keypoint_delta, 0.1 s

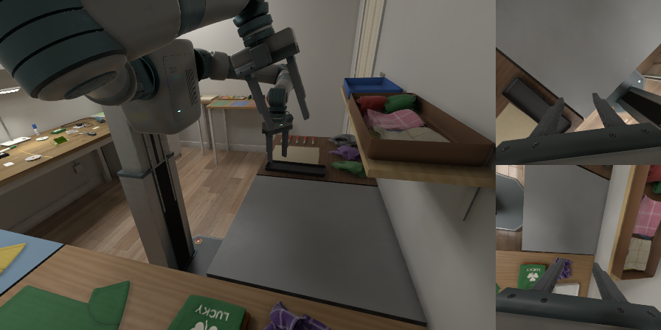R 79 155 513, 33 94 -10, 90 -34 -26, 71. L 106 454 945, 0 100 0, -83 0 -55, 70. Camera 1377, -2 46 89, 100 5 0

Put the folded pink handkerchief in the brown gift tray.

R489511495501499500501499500 L500500500
